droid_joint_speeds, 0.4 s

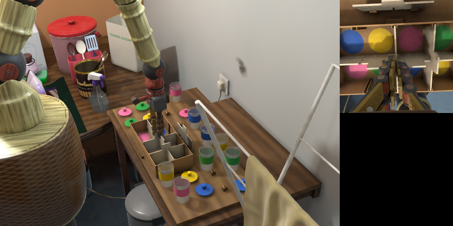R joints -20 30 45 90 1 15 12, 492 171 113, 0 0 -100, 14 -99 0, 2. Torso joints 418. Base. Camera 253 -1132 1085, 18 81 -56, 97 -25 -5

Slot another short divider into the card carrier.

[0.00, 0.02, 0.00, -0.02, 0.00, -0.01, 0.00, 1.00, 0.000, 0.000, 0.000, 0.000]
